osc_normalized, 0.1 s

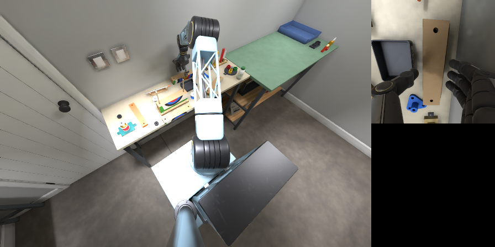R 822 -405 91, 3 0 -100, 100 -9 3, 70, tips 0 -48 176, 30 45 178, 0 46 178, -30 45 178. Base. Camera -6 164 864, 40 -29 -87, -59 -81 0

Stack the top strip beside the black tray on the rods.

[-0.006, -0.026, -0.054, 0.000, 0.000, 0.000, 0.08, 0.000, 0.000, 0.000, 0.000, 0.000, 0.000, 0.000, 0.000, 0.000, 0.000, 0.000, 0.000, 0.000, 0.000, 0.000]
